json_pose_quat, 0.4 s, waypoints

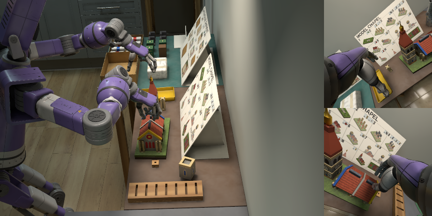R 473 -283 173, 0 0 -100, 83 -56 0, 26, tips 15 27 124, 24 68 125, 6 67 125, -10 40 66. L 587 3 220, 0 0 -100, -80 60 0, 96, tips 15 12 123, 23 -106 124, 6 -106 125, -10 -40 66. Base. Camera -103 -1550 1166, 37 74 -57, 87 -49 -7
{"right": {"position": [0.473, -0.283, 0.173], "rotation": [0.001, 0.883, 0.469, -0.002], "gripper": 0.026, "thumb": [0.015, 0.027, 0.124], "index": [0.024, 0.068, 0.125], "middle": [0.006, 0.067, 0.125], "ring": [-0.010, 0.040, 0.066]}, "left": {"position": [0.587, 0.003, 0.220], "rotation": [0.002, 0.447, -0.895, -0.001], "gripper": 0.096, "thumb": [0.015, 0.012, 0.123], "index": [0.023, -0.106, 0.124], "middle": [0.006, -0.106, 0.125], "ring": [-0.010, -0.040, 0.066]}, "base": [0.000, 0.000, 0.000]}

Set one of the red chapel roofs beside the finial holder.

{"right": {"position": [0.473, -0.283, 0.174], "gripper": 0.025, "thumb": [0.015, 0.028, 0.124], "index": [0.024, 0.067, 0.125]}, "left": {"position": [0.594, -0.014, 0.210], "rotation": [-0.003, 0.422, -0.907, 0.001], "middle": [0.005, -0.106, 0.125]}}
